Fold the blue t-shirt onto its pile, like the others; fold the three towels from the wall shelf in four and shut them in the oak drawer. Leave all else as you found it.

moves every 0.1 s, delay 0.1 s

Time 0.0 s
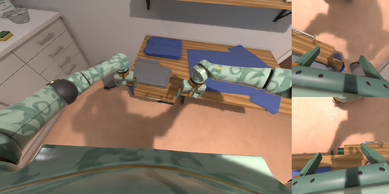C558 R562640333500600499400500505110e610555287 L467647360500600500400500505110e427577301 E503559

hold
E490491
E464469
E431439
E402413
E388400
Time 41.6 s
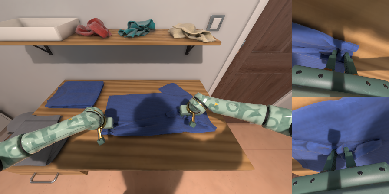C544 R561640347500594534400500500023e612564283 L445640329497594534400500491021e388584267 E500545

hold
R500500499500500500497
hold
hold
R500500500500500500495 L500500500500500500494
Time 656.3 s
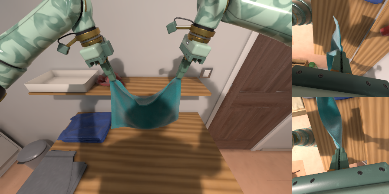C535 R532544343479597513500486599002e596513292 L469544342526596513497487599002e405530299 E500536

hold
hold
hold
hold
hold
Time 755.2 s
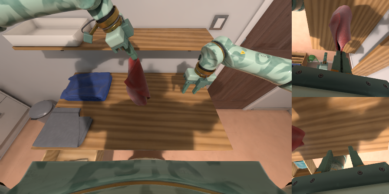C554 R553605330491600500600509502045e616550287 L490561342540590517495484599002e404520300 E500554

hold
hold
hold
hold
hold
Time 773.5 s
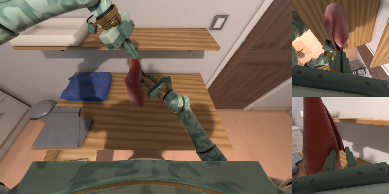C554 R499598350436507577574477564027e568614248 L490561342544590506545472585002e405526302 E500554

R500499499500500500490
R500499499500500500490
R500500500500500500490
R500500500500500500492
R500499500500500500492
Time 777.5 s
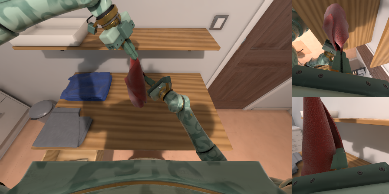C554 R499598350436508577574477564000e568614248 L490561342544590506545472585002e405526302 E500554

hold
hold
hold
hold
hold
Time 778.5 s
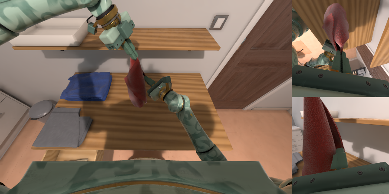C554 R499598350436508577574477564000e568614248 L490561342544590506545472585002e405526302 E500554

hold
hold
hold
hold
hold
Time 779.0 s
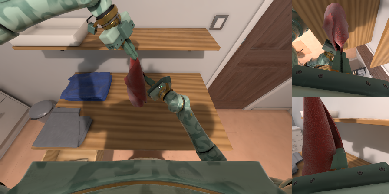C554 R499598350436508577574477564000e568614248 L490561342544590506545472585002e405526302 E500554

R502499502500500500512
R505499503500500500524
R506499504
R505499504
R502499504
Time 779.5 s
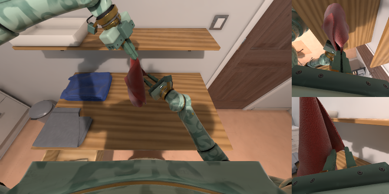C554 R500598351436508577574477564024e570613249 L490561342544590506545472585002e405526302 E500554

R498500505
R496501505
R496500505
hold
hold
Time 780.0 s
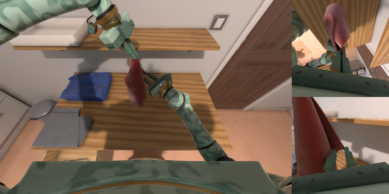C554 R500598354436508577574477564024e569613251 L490561342544590506545472585002e405526302 E500554

R500500499
hold
hold
hold
hold
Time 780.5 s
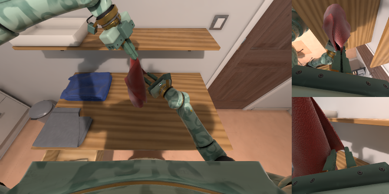C554 R499598354436508577574477564024e569613252 L490561342544590506545472585002e405526302 E500554

hold
hold
hold
hold
hold
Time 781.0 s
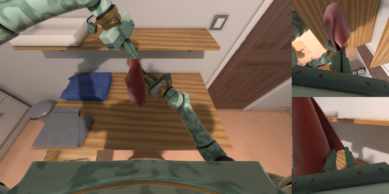C554 R499598354436508577574477564024e569613252 L490561342544590506545472585002e405526302 E500554

hold
hold
hold
hold
hold
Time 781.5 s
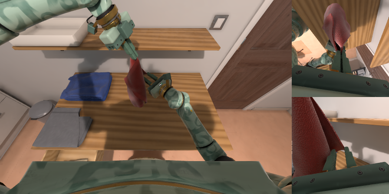C554 R499598354436508577574477564024e569613252 L490561342544590506545472585002e405526302 E500554

hold
hold
hold
hold
hold
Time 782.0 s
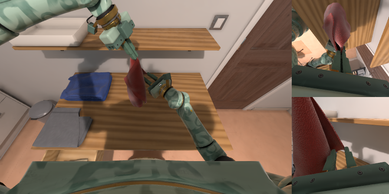C554 R499598354436508577574477564024e569613252 L490561342544590506545472585002e405526302 E500554

hold
hold
hold
hold
hold
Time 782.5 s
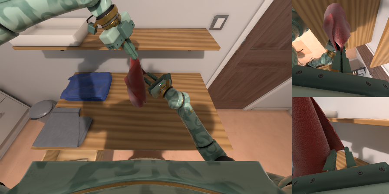C554 R499598354436508577574477564024e569613252 L490561342544590506545472585002e405526302 E500554

hold
hold
hold
hold
hold
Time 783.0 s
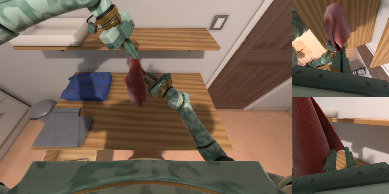C554 R499598354436508577574477564024e569613252 L490561342544590506545472585002e405526302 E500554

hold
hold
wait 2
R505498500500500500518
R509497500
R507498499
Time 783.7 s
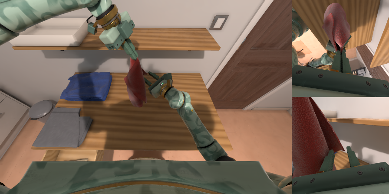C554 R501598354436508577574477564042e570613252 L490561342544590506545472585002e405526302 E500554

hold
hold
hold
hold
hold
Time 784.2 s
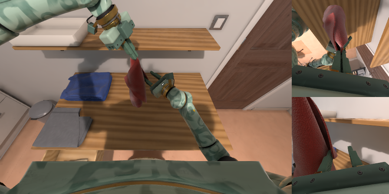C554 R502598354436508577574477564042e571612251 L490561342544590506545472585002e405526302 E500554

hold
hold
hold
hold
hold
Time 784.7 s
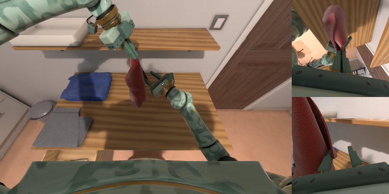C554 R502598354436508577574477564042e571612251 L490561342544590506545472585002e405526302 E500554

hold
hold
hold
hold
hold
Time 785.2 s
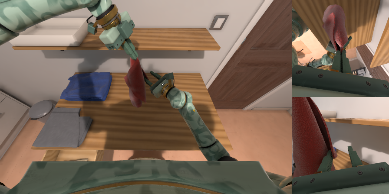C554 R502598354436508577574477564042e571612251 L490561342544590506545472585002e405526302 E500554

hold
hold
hold
hold
hold
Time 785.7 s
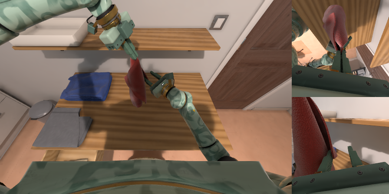C554 R502598354436508577574477564042e571612251 L490561342544590506545472585002e405526302 E500554

hold
hold
hold
hold
hold
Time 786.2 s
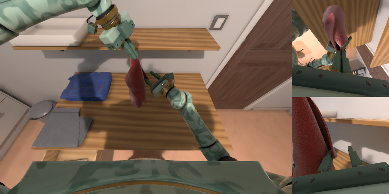C554 R502598354436508577574477564042e571612251 L490561342544590506545472585002e405526302 E500554

hold
hold
hold
hold
hold
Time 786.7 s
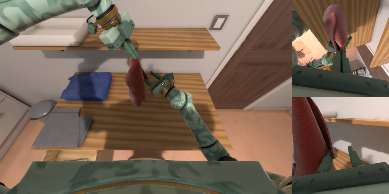C554 R502598354436508577574477564042e571612251 L490561342544590506545472585002e405526302 E500554

hold
hold
hold
hold
hold
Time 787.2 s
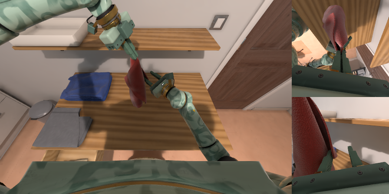C554 R502598354436508577574477564042e571612251 L490561342544590506545472585002e405526302 E500554

hold
R499500498501500500487
R497501496501500500473
R495501494500500500500
R494501494500500500485
R495502495
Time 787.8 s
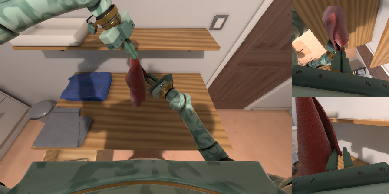C554 R500598352436507577574477564003e570613250 L490561342544590506545472585002e405526302 E500554

R495502496
R497500497
hold
hold
hold
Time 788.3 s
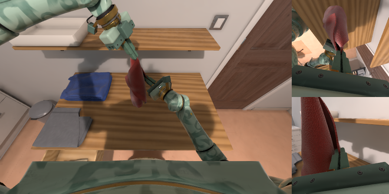C554 R499598351436507577574477563003e569613249 L490561342544590506545472585002e405526302 E500554

hold
hold
hold
hold
hold
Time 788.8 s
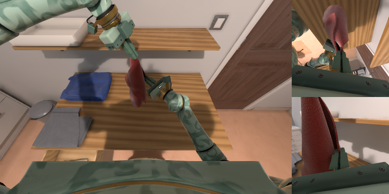C554 R499599351436507577574477563003e569613249 L490561342544590506545472585002e405526302 E500554

hold
hold
hold
hold
hold
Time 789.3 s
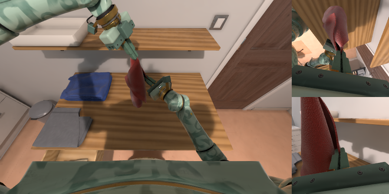C554 R499599351436507577574477563003e569613249 L490561342544590506545472585002e405526302 E500554

hold
hold
hold
hold
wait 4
R505489498495497496500 L499499500
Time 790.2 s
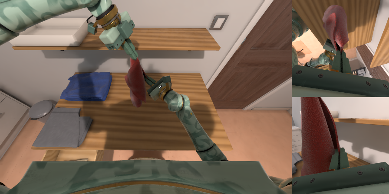C554 R499599351436507577574477563003e569613249 L490561342544590506545472585002e405526302 E500554

R510479496490493493500 L499499499500500499500
R513474496489492492500 L499499499
R514474496489492492500 L499499500500500498500
R513474495489492493500 L499499500
R512474495489491493500 L498499499500501498500
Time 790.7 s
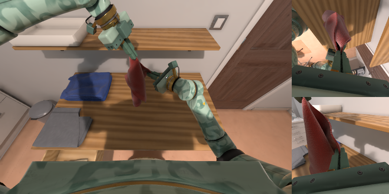C554 R504589350430526567564480574003e578608260 L489561342545589506544472585002e404526302 E500554

R512473495489491492500
R512474495489492491500 L499499499501500498500
R511476496491492490500 L499498500
R509479496494491489500 L498498500500500498500
R508480496496491488500 L498498499
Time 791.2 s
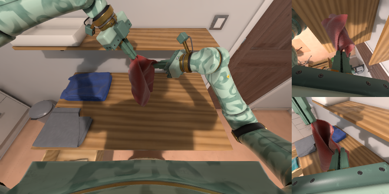C554 R511575347428549549549486586003e591592280 L489561342548587507543470585002e402528301 E500554

R508480497496491487500 L498499499500500498500
R508479497496491487500 L498499499501500498500
R508479497496491487500
R509479497496491487500 L499498499500500499500
R509478496496491487500 L498498499500500498519
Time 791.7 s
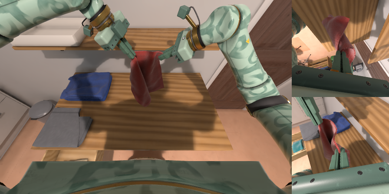C554 R515565346435568533530484594003e597571293 L488560342551586507542468585002e400529300 E500554

R505476495497491487500 L493496499501501497500
R501475494498491486500 L488492498502503497530
R499474493499490486500 L485490498503503497500
R499474493500491487500 L485492498503503497500
R500482495500494491500 L482495496505506497500
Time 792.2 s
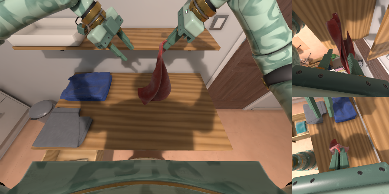C554 R518552343450585519509483598003e595547302 L483557342555583508543464583043e396530297 E500554

R501490497499498496500 L478498493508509497500
R500493497499500498500 L475499492510510497500
R500493497499500498500e496495502 L475500492510510498500
R500494498 L475500492510510498500
R500495498499499498500 L478500493509509497500
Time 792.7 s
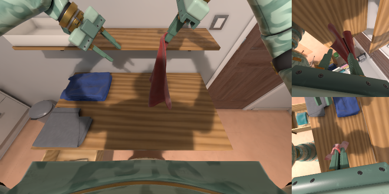C554 R518545342458589516503484599003e592538304 L471556339561579511553450569043e385535289 E500554

L487499495505506498500
R500498499 L496499498
hold
L501500500
hold
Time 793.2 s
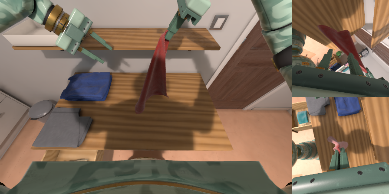C554 R518544341460590514502485599003e591536305 L465556337564576512557443559043e380537284 E500554

hold
hold
hold
hold
hold
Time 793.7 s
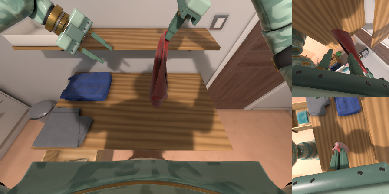C554 R518544341460590514502485599003e591536305 L465556337564576512557443559043e380537284 E500554

hold
hold
hold
hold
hold
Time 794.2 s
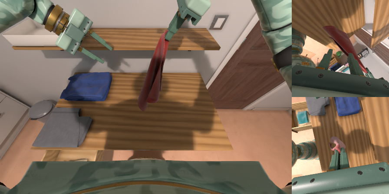C554 R518544341460590514502485599003e592536305 L465556337564576512557443559043e380537284 E500554

hold
hold
hold
hold
hold
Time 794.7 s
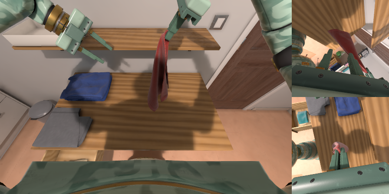C554 R518544341460590514502485599003e592536305 L465556337564576512557443559043e380537284 E500554

hold
hold
hold
hold
hold
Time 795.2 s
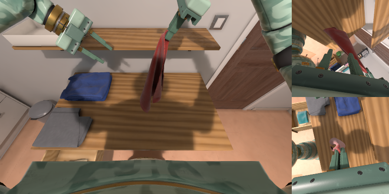C554 R518544341460590515502485599003e592536305 L465556337564576512557443559043e380537284 E500554

hold
hold
hold
hold
hold
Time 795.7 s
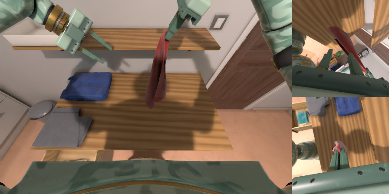C554 R518544341460590514502485599003e592536305 L465556337564576512557443559043e380537284 E500554

hold
hold
hold
hold
hold
